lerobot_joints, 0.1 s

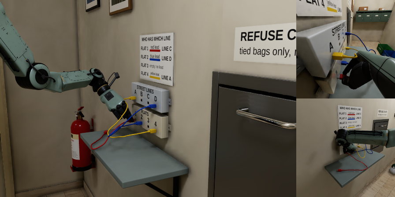R joints -47 29 61 -46 -92 143, 627 323 104, 56 11 -82, 11 -99 -6, 0, tips 14 44 149, 21 71 152, 8 54 75, -13 52 68. Torso joints 806. Camera 429 -977 434, 21 96 -18, 98 -22 0
{"j1.pos": -47.1, "j2.pos": 29.3, "j3.pos": 61.1, "j4.pos": -46.2, "j5.pos": -91.9, "j6.pos": 142.8, "grip.pos": 0, "thumb_x.pos": 14.3, "thumb_y.pos": 43.6, "thumb_z.pos": 148.5, "index_x.pos": 21.1, "index_y.pos": 71.0, "index_z.pos": 151.6, "middle_x.pos": 8.4, "middle_y.pos": 53.9, "middle_z.pos": 75.2, "ring_x.pos": -13.4, "ring_y.pos": 52.2, "ring_z.pos": 67.7, "t1.pos": 805.7}

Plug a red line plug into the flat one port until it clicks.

{"j1.pos": -47.8, "j2.pos": 31.6, "j3.pos": 56.5, "j4.pos": -46.3, "j5.pos": -93.5, "j6.pos": 150.1, "grip.pos": 0, "thumb_x.pos": 21.5, "thumb_y.pos": 69.0, "thumb_z.pos": 139.2, "index_x.pos": 26.2, "index_y.pos": 42.2, "index_z.pos": 140.4, "middle_x.pos": 8.4, "middle_y.pos": 53.4, "middle_z.pos": 75.9, "ring_x.pos": -13.4, "ring_y.pos": 52.1, "ring_z.pos": 67.7, "t1.pos": 805.7}
